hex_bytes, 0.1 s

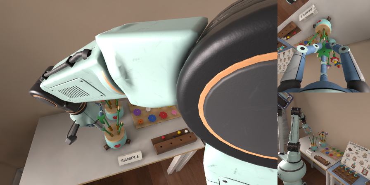R -162 451 274, 12 97 22, -75 -6 66, 22, tips 0 -13 146, 11 6 146, -28 16 146. Base. Head -16 46. Camera 1533, 0 72 70, 100 0 0

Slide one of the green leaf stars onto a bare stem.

8087FD813800800800F29800800800800800800800800800800800800800800
